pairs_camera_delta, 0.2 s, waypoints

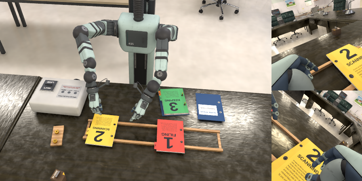R -195 117 1393, 26 69 67, -8 71 -70, 8, tips 13 25 104, 13 54 105, 5 37 63, -8 34 56. L -22 137 1370, -54 55 64, 13 -70 70, 36, tips 12 -6 104, 12 -72 105, 5 -37 62, -8 -34 55. Base. Camera 1170, 0 -71 -71

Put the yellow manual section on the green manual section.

R: position x=+1 y=-1 z=+0 rotation rx=+0.0 ry=-0.1 rz=+0.1 grip=-1 thumb thumb_x=+0 thumb_y=+0 thumb_z=+0 index index_x=+0 index_y=+0 index_z=+0 middle middle_x=+0 middle_y=+0 middle_z=-1 ring ring_x=+0 ring_y=+0 ring_z=+0 | L: position x=+1 y=-1 z=+0 rotation rx=-0.1 ry=-0.1 rz=+0.1 grip=-1 thumb thumb_x=+0 thumb_y=+0 thumb_z=+0 index index_x=+0 index_y=+0 index_z=+0 middle middle_x=+0 middle_y=+0 middle_z=+0 ring ring_x=+0 ring_y=+0 ring_z=-1 | base forward=+26 left=-29 turn_left=-1.6
